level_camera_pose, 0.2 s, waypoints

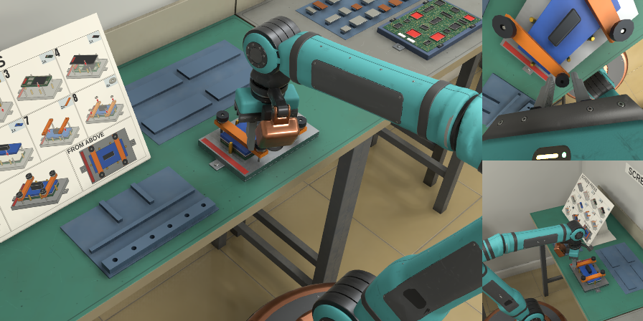R 100 920 1041, 0 100 0, 97 1 22, 33. Camera 984, 4 68 73, 100 -6 0
R525730510500600500597501522033

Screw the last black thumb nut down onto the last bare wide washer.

R525730510500600500597500526033
